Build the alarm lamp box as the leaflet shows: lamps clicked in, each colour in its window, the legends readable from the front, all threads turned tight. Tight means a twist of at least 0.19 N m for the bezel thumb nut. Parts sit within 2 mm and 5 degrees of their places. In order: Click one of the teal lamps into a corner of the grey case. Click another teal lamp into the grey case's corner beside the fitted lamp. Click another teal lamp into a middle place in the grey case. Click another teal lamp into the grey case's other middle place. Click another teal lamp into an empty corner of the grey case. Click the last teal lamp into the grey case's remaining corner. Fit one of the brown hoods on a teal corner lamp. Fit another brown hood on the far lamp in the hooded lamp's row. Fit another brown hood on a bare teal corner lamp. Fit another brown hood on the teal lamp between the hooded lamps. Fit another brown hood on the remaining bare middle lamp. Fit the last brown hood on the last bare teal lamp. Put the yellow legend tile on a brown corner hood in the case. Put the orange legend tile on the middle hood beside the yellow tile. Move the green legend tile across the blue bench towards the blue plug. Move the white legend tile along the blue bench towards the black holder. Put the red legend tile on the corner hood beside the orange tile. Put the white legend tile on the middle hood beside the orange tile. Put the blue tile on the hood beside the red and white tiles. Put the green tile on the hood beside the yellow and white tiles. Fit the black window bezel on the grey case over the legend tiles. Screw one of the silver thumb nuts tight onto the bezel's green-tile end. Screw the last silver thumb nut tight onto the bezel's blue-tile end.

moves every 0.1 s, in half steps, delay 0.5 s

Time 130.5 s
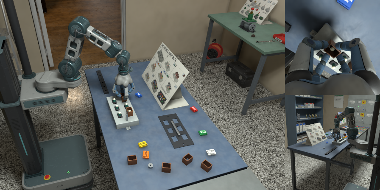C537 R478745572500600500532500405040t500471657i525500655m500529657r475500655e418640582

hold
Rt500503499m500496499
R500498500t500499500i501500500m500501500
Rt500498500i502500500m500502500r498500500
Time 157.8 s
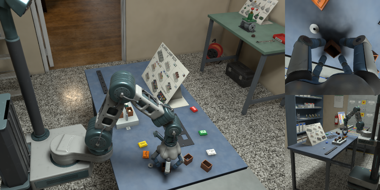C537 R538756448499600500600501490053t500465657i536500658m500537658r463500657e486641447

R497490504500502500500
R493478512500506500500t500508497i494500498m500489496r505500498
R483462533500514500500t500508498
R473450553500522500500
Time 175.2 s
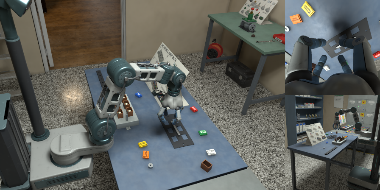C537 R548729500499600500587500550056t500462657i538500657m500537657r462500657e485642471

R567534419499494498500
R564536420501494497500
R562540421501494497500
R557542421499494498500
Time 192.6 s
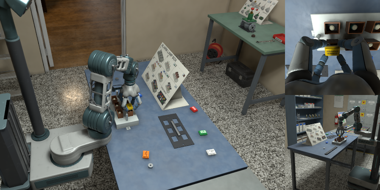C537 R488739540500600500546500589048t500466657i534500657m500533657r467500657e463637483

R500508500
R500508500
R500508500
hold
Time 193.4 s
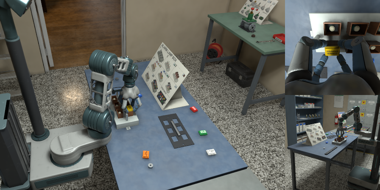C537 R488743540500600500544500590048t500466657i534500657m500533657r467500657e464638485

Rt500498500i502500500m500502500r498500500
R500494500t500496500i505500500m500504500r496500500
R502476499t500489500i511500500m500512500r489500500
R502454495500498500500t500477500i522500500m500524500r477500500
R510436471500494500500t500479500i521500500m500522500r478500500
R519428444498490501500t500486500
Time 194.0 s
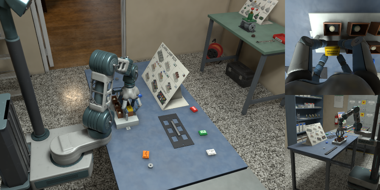C537 R488744540500600500544500590049t500466657i534500657m500534657r466500657e464638485

R528440420498488501500r493500500
R533460404500488500500
R536478396500488500500
R537490393498488501500
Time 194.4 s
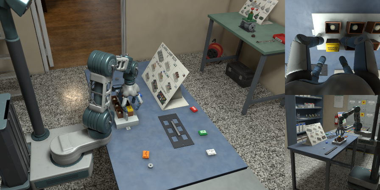C537 R489735538501600500542500591088t500446657i552500658m500553658r448500658e462637479

R537500393498488501500
R537510393498488501500
R537520393498488501500
R537528398498488501500
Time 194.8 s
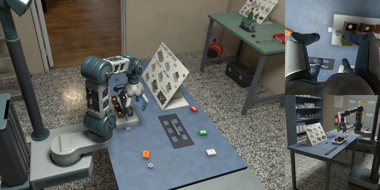C537 R496725519501600501534499594099t500441657i559500657m500559657r441500658e459636462

R535540403499488498500
R532552406499488498500
R527568418499488498500
R523580433497488499500
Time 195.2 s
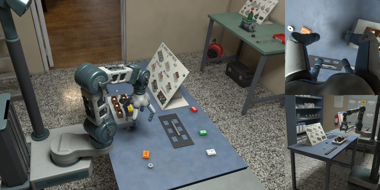C537 R504727496500600500525500597099t500441657i559500657m500559657r441500658e456636449

R516578455497488499500
R509566473500490500500e548506503
R504546489501490497500e537506498
R501530497499488498500e522506500
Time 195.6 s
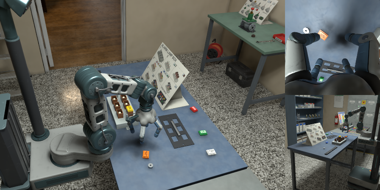C537 R511738477500600500516500599100t500441657i559500657m500559657r441500658e459636445

R498514501e510504502
hold
R500500500
hold
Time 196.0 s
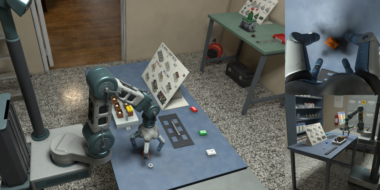C537 R514752470500600500508500600100t500441657i559500657m500559657r441500658e469637445

hold
hold
R497510499t500506500i494500500m500494500r506500500
R496522495502502499500t500512500i488500500m500488500r512500500
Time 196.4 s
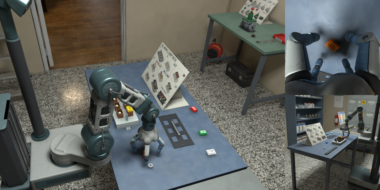C537 R514754470500600499504501600100t500441657i559500657m500559657r441500658e470637446

R496528495t500512500i488500500m500488500r512500500e520506499
R496528497502502499500t500512500i488500500m500488500r512500500e521508497
R499520498t500512500i488500500m500488500r512500500e517508498
R500512500t500512500i488500500m500488500r512500500e511506499
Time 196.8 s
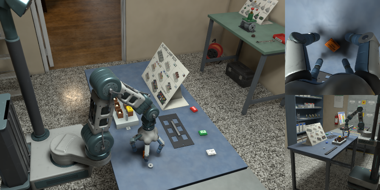C537 R513755470500600499504501600098t500442657i558500657m500558657r441500658e471637446

Rt500512500i488500500m500488500r513500500e504504498
Rt500512500i488500500m500488500r513500500
Rt500512500i488500500m500488500r513500500
Rt500511500i488500500m500488500r512500500
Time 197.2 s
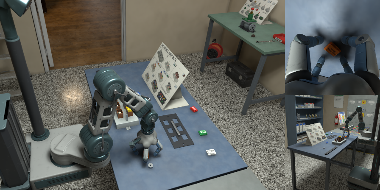C537 R513761469500600500506500600068t500457657i544500657m500544657r456500658e475639446

Rt500501499i499500499m500497499r502500499
R500500500t500503497i497500497m500492496r503500497
R500498500t500504496m500491495
R498492501t500509498i493500498m500488496r507500498e495502489
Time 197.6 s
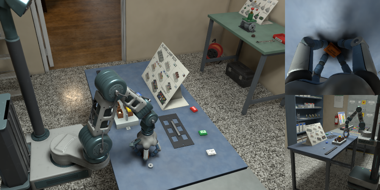C537 R513761469501600501506499600041t500471658i530500658m500531658r471500658e475639446

R497478508i495500499
R494462516501504502500
R489444537501518502500
R483432553500536500500
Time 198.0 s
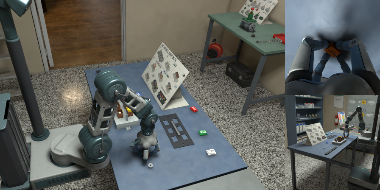C537 R513761469501600501506499600040t500471657i525500656m500530658r476500656e475639446

R480428563498558501500
R478432569499578503500
R478438573501586502500
R477442576500588500500
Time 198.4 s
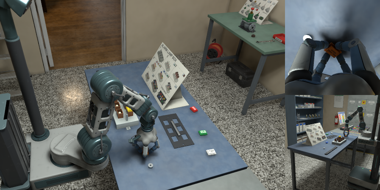C537 R512753473500600501511499599039t500472659i524500656m500530658r477500657e469637443

R473448578501590502500
R473456582501590502500
R472464585501588502500
R470472590501588502500
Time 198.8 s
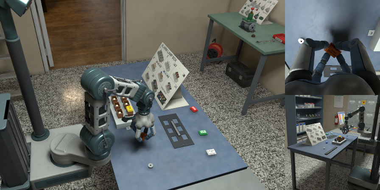C537 R507739487500600501558499581039t500472659i524500656m500530658r477500657e462636444

R469480593501588502500
R469490593500588500500
R469500593500588500500
R469508593501588502500
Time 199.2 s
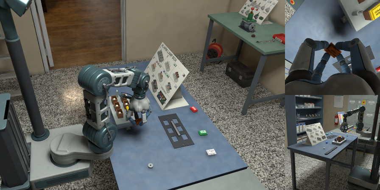C537 R501729504500600501596499529039t500472659i524500656m500530658r477500657e460636451

R470516590501588502500
R471524587500588500500
R471532587502588499500
R471538583502584499500
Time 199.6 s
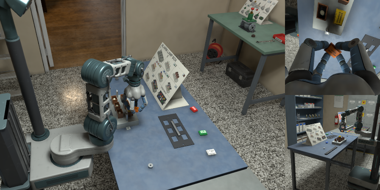C537 R494726524500600500594500466039t500472659i524500656m500530658r477500657e461636465

R478536569502554499500
R483532553502522499500
R488524535
R493516521
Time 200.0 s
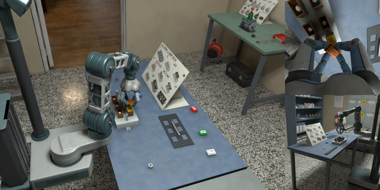C537 R488731543500600500554500416039t500472659i524500656m500530658r477500657e461637482

R496506511
hold
hold
hold
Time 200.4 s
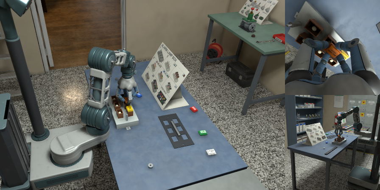C537 R484738554500600500532500405039t500472659i524500656m500530658r477500657e461639495

R498508501
R498516501498500501500
R498516501
R500512500t500509496i496501499r504501498
R499510498
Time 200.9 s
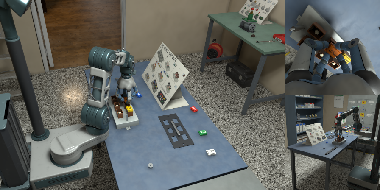C537 R483739556500600501532501405039t500472659i524500656m500530658r477500657e461639496

R499510498
R500508500
R500506500
hold
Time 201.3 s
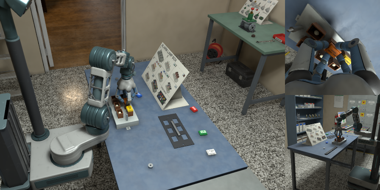C537 R483742556500600500532500405039t500472659i524500656m500530658r477500657e461640498

hold
Rt500504498i498500499m500494498r502500499
R500500500t500500501i499500500m500499500r500500501
Rt500498500i502500500m500502500r498500500
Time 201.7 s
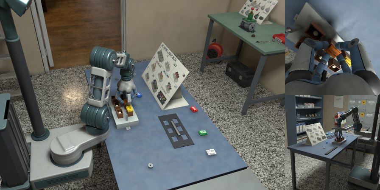C537 R483744556500600500532500405039t500473658i524500656m500531658r476500657e461640499

R500496500t500496500i504500500m500504500r496500500
R502480499500498500500t500490499i512500500m500510499r488500500
R506462499500492500500i512500501r488500500
R531456496500462500500t500495499m500504499
R557458490500430500500m500499500
R574464487500414500500m500498500
R577468485500410500500m500498500
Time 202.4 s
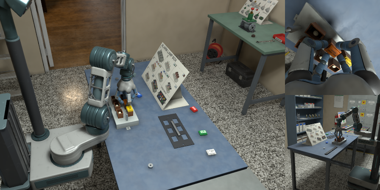C537 R483742556500600500533500406049t500467658i528500657m500535658r472500657e461640498

R578472487500410500500
R579476488500410500500
R581482488500412500500
R582486485500412500500
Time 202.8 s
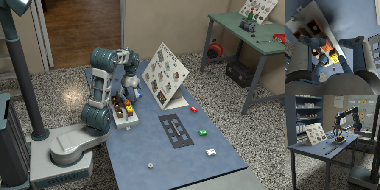C537 R493733554500600500569500427057t500462657i537500657m500538658r463500657e465640494

R582488485500410500500
R582492487502410499500
R582496487501410497500
R582500485499412498500
